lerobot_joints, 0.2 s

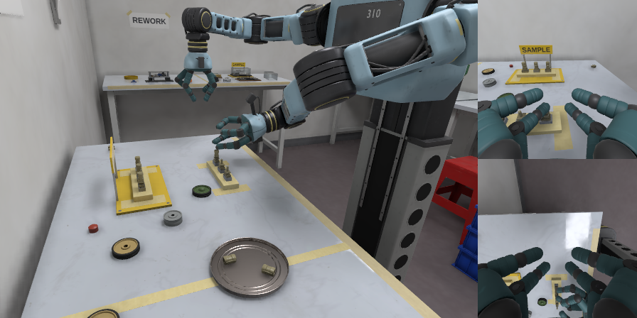R joints 69 79 -67 116 88 -94 -143, 411 -350 155, 0 0 -100, -100 3 0, 34, tips 19 -25 110, 19 25 110, -19 20 131, -19 -19 131. L joints 70 -17 -122 90 1 -104 -150, 414 -144 84, 97 -8 -24, -8 -100 0, 34, tips 19 25 110, 19 -25 109, -19 -19 131, -19 20 131. Torso joints 685. Base. Camera 647 564 343, -36 -85 -40, -93 37 4
{"right_j1.pos": 69.0, "right_j2.pos": 79.3, "right_j3.pos": -66.8, "right_j4.pos": 115.7, "right_j5.pos": 87.6, "right_j6.pos": -93.8, "right_j7.pos": -142.8, "right_grip.pos": 30, "right_thumb_x.pos": 18.6, "right_thumb_y.pos": -25.0, "right_thumb_z.pos": 110.0, "right_index_x.pos": 18.6, "right_index_y.pos": 24.8, "right_index_z.pos": 109.5, "right_middle_x.pos": -18.6, "right_middle_y.pos": 19.8, "right_middle_z.pos": 130.8, "right_ring_x.pos": -18.6, "right_ring_y.pos": -19.3, "right_ring_z.pos": 130.8, "left_j1.pos": 69.7, "left_j2.pos": -17.5, "left_j3.pos": -122.0, "left_j4.pos": 90.1, "left_j5.pos": 1.4, "left_j6.pos": -104.2, "left_j7.pos": -150.0, "left_grip.pos": 30, "left_thumb_x.pos": 18.6, "left_thumb_y.pos": 25.0, "left_thumb_z.pos": 109.6, "left_index_x.pos": 18.6, "left_index_y.pos": -24.9, "left_index_z.pos": 109.2, "left_middle_x.pos": -18.6, "left_middle_y.pos": -19.4, "left_middle_z.pos": 130.8, "left_ring_x.pos": -18.6, "left_ring_y.pos": 19.6, "left_ring_z.pos": 131.0, "t1.pos": 685.4, "forward.pos": 0.0, "left.pos": 0.0, "turn_left.pos": 0.0}

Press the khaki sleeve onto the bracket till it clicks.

{"right_j1.pos": 69.0, "right_j2.pos": 79.3, "right_j3.pos": -66.8, "right_j4.pos": 115.6, "right_j5.pos": 87.6, "right_j6.pos": -93.8, "right_j7.pos": -142.9, "right_grip.pos": 30, "right_thumb_x.pos": 18.6, "right_thumb_y.pos": -25.1, "right_thumb_z.pos": 110.0, "right_index_x.pos": 18.6, "right_index_y.pos": 25.0, "right_index_z.pos": 109.6, "right_middle_x.pos": -18.6, "right_middle_y.pos": 20.0, "right_middle_z.pos": 130.8, "right_ring_x.pos": -18.6, "right_ring_y.pos": -19.7, "right_ring_z.pos": 130.9, "left_j1.pos": 69.0, "left_j2.pos": -17.6, "left_j3.pos": -122.8, "left_j4.pos": 89.2, "left_j5.pos": 0.9, "left_j6.pos": -103.6, "left_j7.pos": -149.4, "left_grip.pos": 30, "left_thumb_x.pos": 18.6, "left_thumb_y.pos": 25.1, "left_thumb_z.pos": 109.6, "left_index_x.pos": 18.6, "left_index_y.pos": -25.1, "left_index_z.pos": 109.3, "left_middle_x.pos": -18.6, "left_middle_y.pos": -19.5, "left_middle_z.pos": 130.6, "left_ring_x.pos": -18.6, "left_ring_y.pos": 19.7, "left_ring_z.pos": 131.0, "t1.pos": 685.4, "forward.pos": 0.0, "left.pos": -0.1, "turn_left.pos": 0.0}
